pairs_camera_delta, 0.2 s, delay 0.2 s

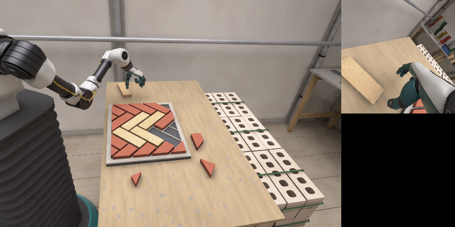R -216 -166 1333, -14 84 53, 81 -21 55, 74, tips 15 2 125, 24 91 126, 6 91 125, -10 40 66, -22 39 60. Base. Camera 1616, 8 -82 -57

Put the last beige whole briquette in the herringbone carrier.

position x=-66 y=-24 z=+54 rotation rx=+0.7 ry=+9.3 rz=+2.6 grip=-1 thumb thumb_x=+0 thumb_y=+0 thumb_z=+0 index index_x=+0 index_y=+0 index_z=+0 middle middle_x=+0 middle_y=+1 middle_z=+0 ring ring_x=+0 ring_y=+0 ring_z=+0 little little_x=+0 little_y=+0 little_z=-1 | base forward=+0 left=+0 turn_left=+0.0
